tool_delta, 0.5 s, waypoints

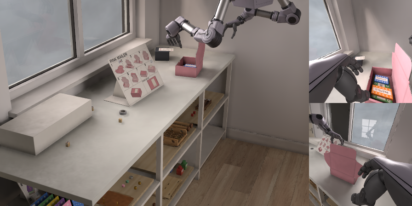R 538 773 2955, -26 87 -42, -96 -17 22, 52, tips 15 13 124, 23 80 125, 5 80 125, -14 81 121, -35 81 110. L 170 773 2723, 39 87 30, 34 17 -93, 52, tips 15 -13 125, 23 -80 126, 5 -81 125, -14 -81 122, -35 -81 109. Base. Camera 1793, 0 41 91, 100 -1 0

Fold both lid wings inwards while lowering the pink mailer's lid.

R500501500500500500499t500500500i500500500m500500500r500500500l500500500 L500499500500500500499t500500500i500501500m500499500r500500500l500500500 B556459658
